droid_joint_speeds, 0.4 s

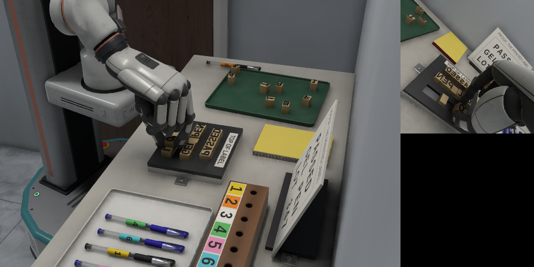R joints 50 10 104 32 59 -110, 533 -344 51, 13 -11 -99, 96 27 9, 1, tips 30 50 177, 31 88 178, 7 57 90, -14 54 83, -30 54 78. Torso joints 295. Camera 1029 -981 598, -46 70 -55, 84 54 -2

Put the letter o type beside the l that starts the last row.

[0.04, 0.00, 0.05, 0.15, -0.01, -0.15, 1.00, 0.000, 0.000, 0.000, 0.000, 0.000, 0.000, 0.000, 0.000, 0.000, 0.000, 0.000, 0.000, 0.000, 0.000, 0.000, 0.000]
